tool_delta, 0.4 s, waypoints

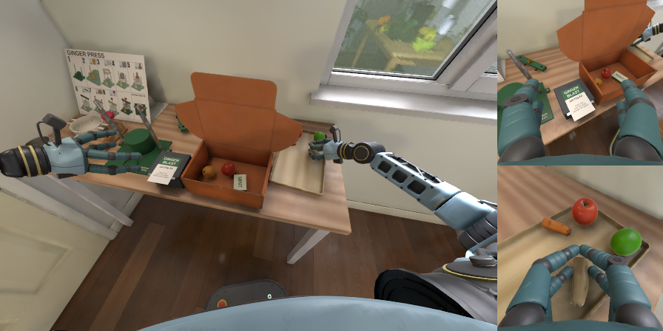R 275 527 513, -42 60 68, 85 0 53, 0, tips 19 -7 131, 19 5 131, -19 20 131, -19 -18 131. L -329 330 313, 55 50 67, 77 0 -64, 112, tips 19 66 131, 19 -66 131, -19 -66 131, -19 66 131. Base. Camera 566, 0 78 62, 100 0 0

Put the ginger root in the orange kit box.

R526372398513482481500t500502499i500494498m500494499r500506498 L500500499i500500500m500500500r500500500 B500500500
